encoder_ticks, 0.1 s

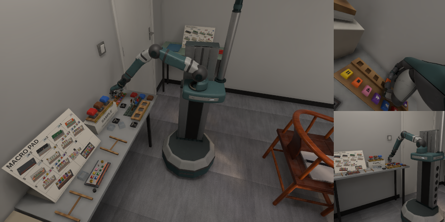R joints 95 62 78 0 -1, 7 -699 780, -2 -6 -100, -8 -100 6, 2, tips 17 34 106, 19 59 108, 6 43 69. Torso joints 617. Base. Camera 1169 -67 1691, -75 -11 -65, -15 99 1
3134,2752,2932,2049,2036,2,17,34,106,19,59,108,6,43,69,617,0,0,2048

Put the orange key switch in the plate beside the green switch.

3134,2726,2945,2063,2037,0,18,43,102,20,51,103,6,43,67,617,0,0,2048
